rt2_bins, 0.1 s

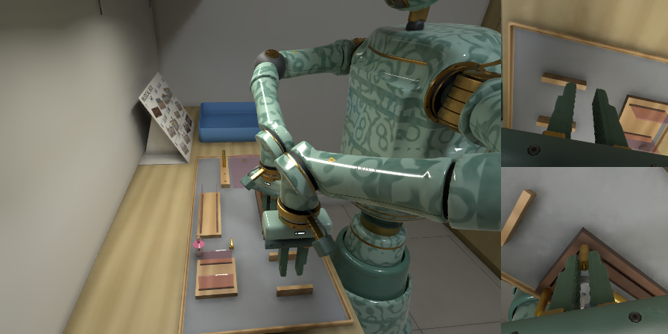R 394 97 79, 0 1 -100, 77 -64 -1, 10. L 397 327 135, -1 1 -100, 100 -1 -1, 20. Base. Camera 528 704 570, -11 -86 -49, -99 11 3

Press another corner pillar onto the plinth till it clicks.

0 128 128 127 128 128 128 255 128 128 128 128 128 128 209 128 128 128
